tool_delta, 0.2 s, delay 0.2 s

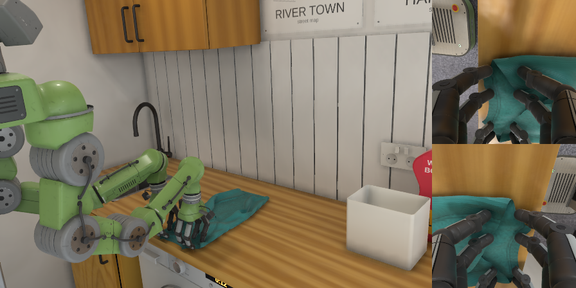R -124 643 1159, -7 99 8, -63 1 -78, 29, tips 19 -24 147, 18 21 147, -18 23 147, -18 -23 147. L -218 643 1237, 8 99 -6, 63 0 78, 31, tips 18 24 147, 18 -23 147, -18 -21 147, -18 22 147. Base. Camera 1567, -2 27 96, 100 8 0

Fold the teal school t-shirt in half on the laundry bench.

R500501503499500500485t500508500i500491500m500492500r500508500 L500499503501500500485t500492500i500507500m500509500r500491500 B500500500
